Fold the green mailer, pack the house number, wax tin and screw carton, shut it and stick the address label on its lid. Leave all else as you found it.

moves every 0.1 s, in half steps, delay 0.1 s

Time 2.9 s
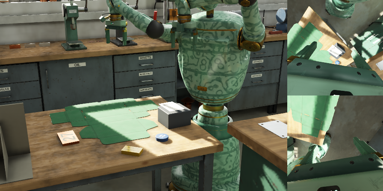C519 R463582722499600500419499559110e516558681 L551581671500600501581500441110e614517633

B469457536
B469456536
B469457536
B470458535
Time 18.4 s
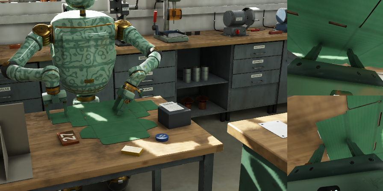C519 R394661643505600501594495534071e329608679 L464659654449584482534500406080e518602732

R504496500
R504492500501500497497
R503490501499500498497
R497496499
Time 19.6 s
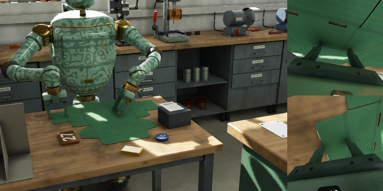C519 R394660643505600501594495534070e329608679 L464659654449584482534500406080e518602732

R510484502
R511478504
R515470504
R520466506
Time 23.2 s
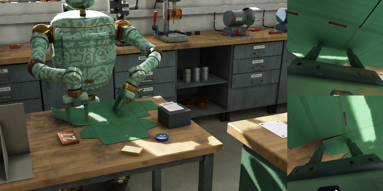C519 R423658626504600501594496533070e366604672 L464659654449584482534500406080e518602732

R520466506
R526462508501498497490
R532460512
R542462516503500497482
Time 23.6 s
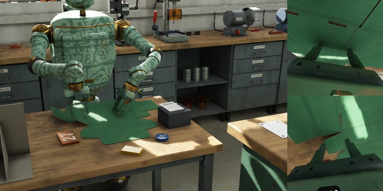C519 R425650627504600501594496534062e367601671 L464659654450584482534500406080e518602732

R548476518
R556494521
R559510524
R561528523
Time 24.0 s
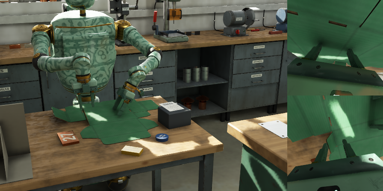C519 R435642630504600501594496533046e373596671 L464659655450584481534500406080e518602732

R556548521
R544564515
R524574509
R508574503
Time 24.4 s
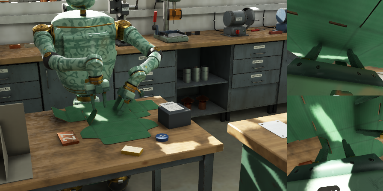C519 R447649635504600501594496534045e385596674 L464659655449584481534500406080e517602732

R515546504
R510538502
R504522498497500499500
R501508497
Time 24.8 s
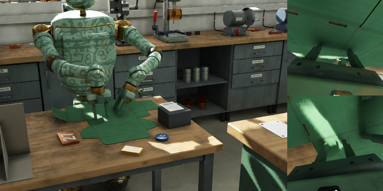C519 R449658635505600501594495534045e388600678 L464659655449584481534500406080e518602732

hold
hold
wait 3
R499498498
R490454498
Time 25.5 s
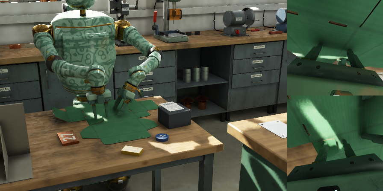C519 R449658635505600500594495534045e388600678 L464659655449584481534500406080e518602732

R480406500502504499504
R473400528502528499500e440476468
R468426560503556501505e426486472
R465462588503576501500e422494478
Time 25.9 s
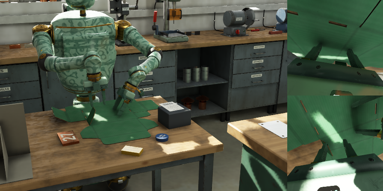C519 R445642640506600499598494520054e380597673 L464659655449584481534500406080e518602732

R466488605504588500506e429494484
R466504610505590502500e444490488
R467504611505592502505
R467504611505592502500
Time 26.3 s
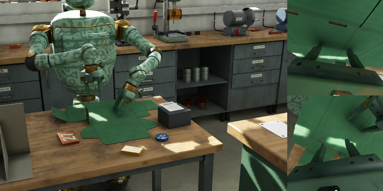C519 R438639662506600496590493457065e364596669 L464659655449584481534500406080e518602732

R469508611503592501504
R474528604499584498500
R480552592497572497500e512512503
R491572559491544495500e515542513
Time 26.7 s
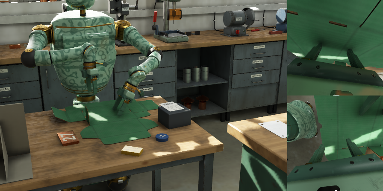C519 R432643685504599491546490412069e361590667 L464659655449584481534500406080e518602732

R502582528489516496500e511558519
R503570512492502497500
R502550504
R502526499
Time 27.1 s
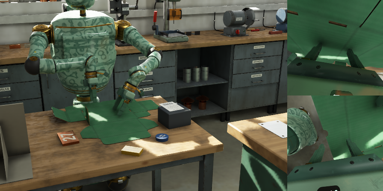C519 R432658691505598483533482407069e363601671 L464659655449584481534500406080e518602732

hold
hold
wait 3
R500502496
hold
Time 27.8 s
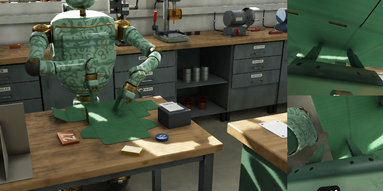C519 R432660691505598483534483407069e363603672 L464659655449584481534500406080e518602732

R499500498
hold
hold
R506502489
R512502479
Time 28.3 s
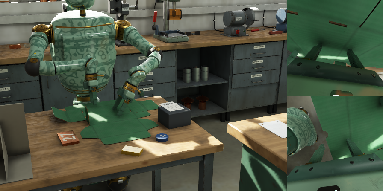C519 R432660691505598483534483407069e362603672 L464659655449584481534500406080e518602732

R511502482
R506500489
R503500492
R503498492
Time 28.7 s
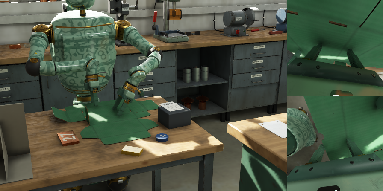C519 R434661688505599484534483407070e363603672 L464659655449584481534500406080e518602732

R501496493
R501494493
R501488493
R503482492
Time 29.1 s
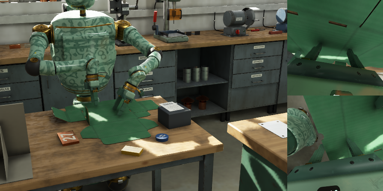C519 R434660688505599484534483407070e363602671 L464659654449584481534500406080e518602732

R504478489
R505472487
R507464481
R511460475500500500489
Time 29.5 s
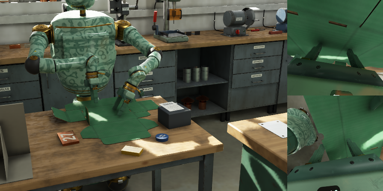C519 R434656687505599484534484407070e364599670 L464659654450584481535500406080e518602732

R512460468510500502500
R517464459518500505480
R518474452512500503500
R520486447503502501500
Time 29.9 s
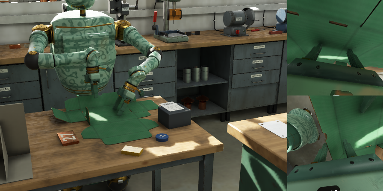C519 R436647682502600493535492407046e365593668 L465659654450584481535500406079e518602732

R522500442
R522512437e512518508
R521528440e513528509
R518536448
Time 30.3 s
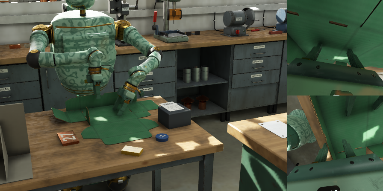C519 R440646671501600495535495406045e367592669 L465659654450584481535500406079e518602732

R513530461497500499500
R507520473
R503510483
hold
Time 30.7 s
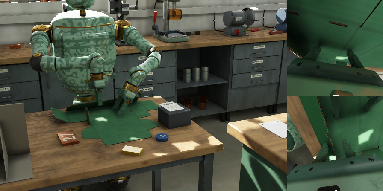C519 R443651663501600495535495406046e370596670 L465659654450584481535500406079e518602732

hold
R500504491
hold
R500496491498500496511
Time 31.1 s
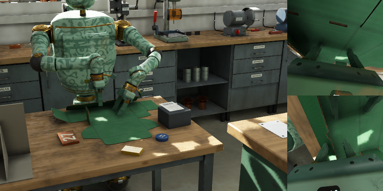C519 R443652663501600495535495406046e370597670 L465659654450584481535500406079e518602732

R503460483504500485500
R507432473512500468523
R516460447525498445500
R519512426534496430500 L495512504
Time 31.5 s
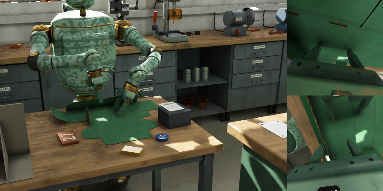C519 R444644660513599500534496406077e365595669 L465659654449584481535500406079e518602732

R512562435525500445503 L497466503
R505584463510502469500 L503416507500508496500e523448496
R504576489502502486500 L522394519492534488500
R500554500 L537416534488562479496
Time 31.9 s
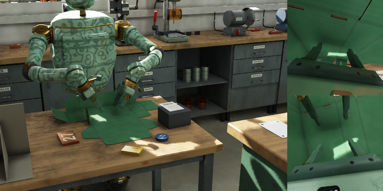C519 R447654648548586518535501406080e358610674 L465650654451585482533499405080e520597732

R500530500 L545450541486578473500
L548472544484586470500
R498516501499500503500 L551486545484586470500
L553488544483588468496
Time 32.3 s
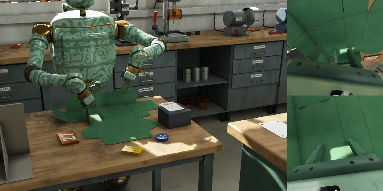C519 R447660648550585518534500406080e358613677 L473638663462592495479487403076e524589732

L551488545484588470500
L558490546484586470500
L572502549487576471500
L589516552489564476500
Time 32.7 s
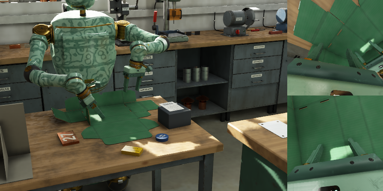C519 R447660648550585519534500406080e358613677 L485636673483599500423486438072e529587737

L601536549493540485500
L600556543499516494497
L570576528
L537588514
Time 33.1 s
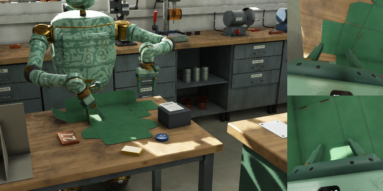C519 R447660648550585518534500406080e358613676 L506643683494600498406494466069e537591751

L515576504
L504554500
L500526500
L498508501
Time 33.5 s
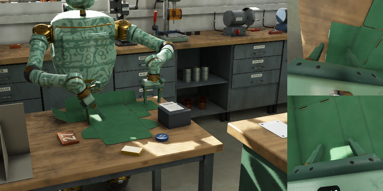C519 R447660648550585518534500406080e358613676 L511659685494600498406494466069e536598755

hold
hold
hold
hold
R498518501 L489500496500498500500
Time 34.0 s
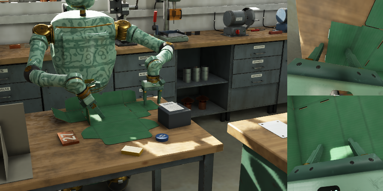C519 R447660648550585518534500406080e358613677 L511660685494600498406494466069e536599755

R500522500 L480498494500496500500
L480498496
L489500494
L496500495
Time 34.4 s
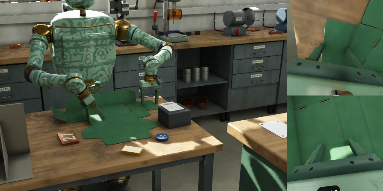C519 R447660648550584519534500406080e359613677 L507660684495600498407494464069e535599754

L498496496
L499492498
L502492499
L509498500
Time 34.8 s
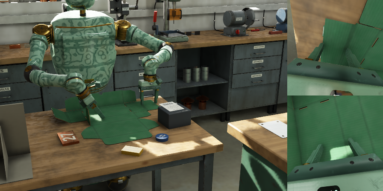C519 R447660648550584519534500406080e359613677 L506658684495600498407494464069e535599753

L512506503
L507512501
L501512497
L494508496
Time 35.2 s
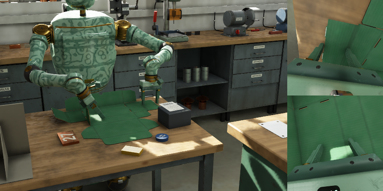C519 R447660648550585519534500406080e358613677 L508659685494600498407494464069e536599754

L491502495
L491496495e501488493
L493490494e502488495
R500522500 L493486494
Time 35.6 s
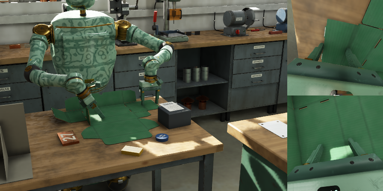C519 R447660648550585518534500406080e358613676 L508659685495600498407495464070e536598753

L491484495
L496480495
L496474495
L490468493
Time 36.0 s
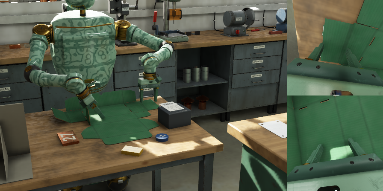C519 R447660648550584519534500406080e358613677 L506655684495600498407494464069e536597753

L483464492
L475462487
L468464484
L461472482
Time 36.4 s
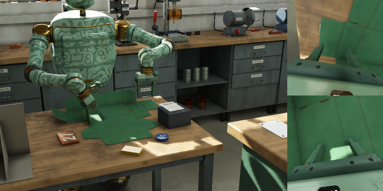C519 R447660648550584519534500406080e358613677 L501647682495600498407494464069e536593750

L459480481
L458488480
L466488478
L502470471
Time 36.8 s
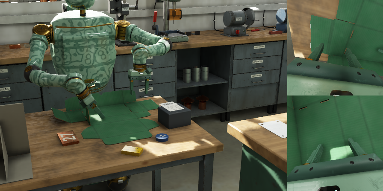C519 R447660648550584519534500406080e358613677 L492643679495600498407494464069e532591743

L536454453
L544470423
L536502400
L523546411
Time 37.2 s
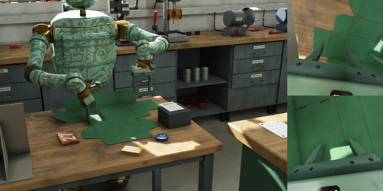C519 R447660648550585519534500406080e359613677 L499636666494600498407494464069e528587737

L513580437
L508592468
L500584489
L498568496
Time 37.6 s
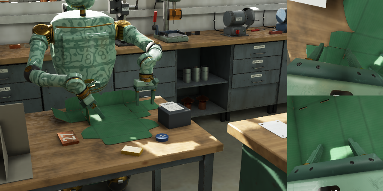C519 R447660648550584519534500406080e358613677 L501652655494600499407494464069e517593727

L499548498
L499526498
hold
hold
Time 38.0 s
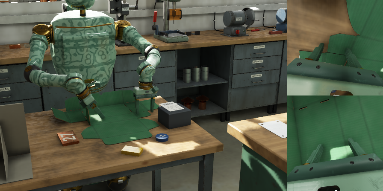C519 R447660648550584519534500406080e358613677 L500660654494600498407494464069e514598727

hold
hold
hold
L503504497
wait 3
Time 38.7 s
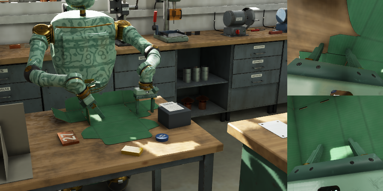C519 R447660648550584519534500406080e358613677 L501660654494600498407494464069e514599727

L498506496
L498508496
hold
hold
L488504492
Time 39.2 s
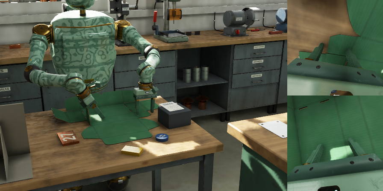C519 R447660648550584519534500406080e359613677 L501661654495600498407495464069e513599727

L475502487
L475502487
L486502493
L490502493
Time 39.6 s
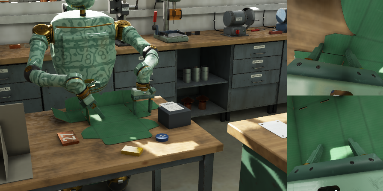C519 R447660648550584519534500406080e359613677 L497661653495600498407495464070e511599725

hold
L490498493499500503500
L489494496
L489490496
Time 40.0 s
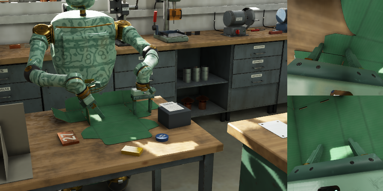C519 R447660648550585518534500406080e358613677 L497660653496600498407495464071e511598725

L489486494
L486478493
L483472492
L478466490
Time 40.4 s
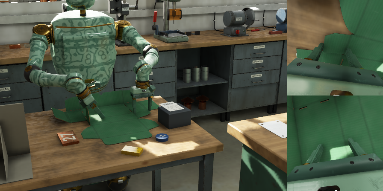C519 R447660648550585518534500406080e358613677 L497657653496600498407496464071e512597725

L473464488500500504489
L465462485
L459464483497500503475
L450476481
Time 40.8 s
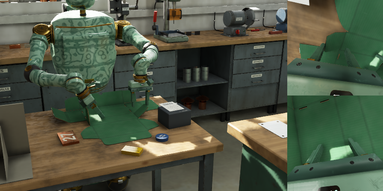C519 R447660648550585518534500406080e358613676 L494648651496600498407496463062e511593723

L442496478
L438512475501502506500e461498476
L438530475e454504477
L444548477
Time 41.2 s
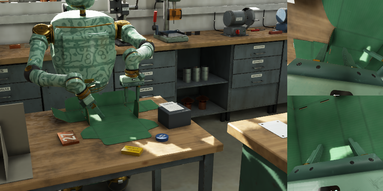C519 R447660648550585518534500406080e359613677 L483642647496600498407496464045e505589718

L457564482
L475572489
L490570493498498501500
L488544492494500501500
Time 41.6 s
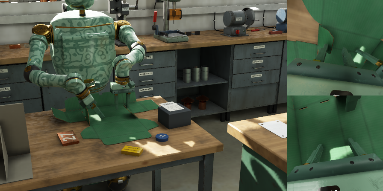C519 R447660648550584518534500406080e358613677 L473652643495600499407495464045e494592714

L489538496
L497524497496500500500
L501510497497500499500
hold
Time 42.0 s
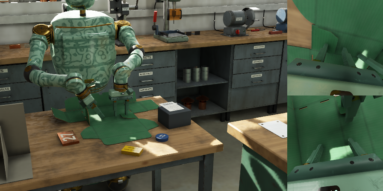C519 R447660648550585518534500406080e358613677 L471658643495600495407494464045e492596715

hold
hold
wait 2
L502500499
L509460500501500502500
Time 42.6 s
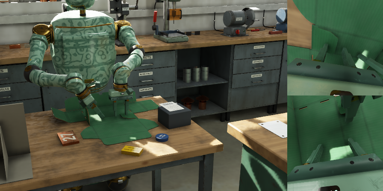C519 R447660648550585518534500406080e358613677 L471658643496600495407494464045e492596715

L517412508503500503503
L529398526
L540410545503500501507e580460527
L552444571
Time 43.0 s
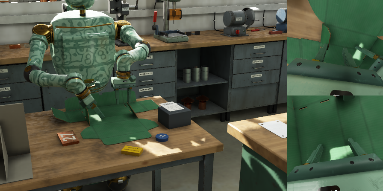C519 R447660648550585518534500406080e358613677 L475641647495600496407494464053e501590716

L560472589503500501506
L566492598
L570500598504500500506
L574516587
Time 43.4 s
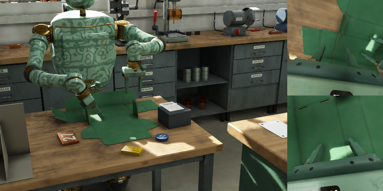C519 R447660648550585518534500406080e358613676 L488635666495600496407494464065e522588730

L578534577503500503504
L581554567
L576568556
L548578533
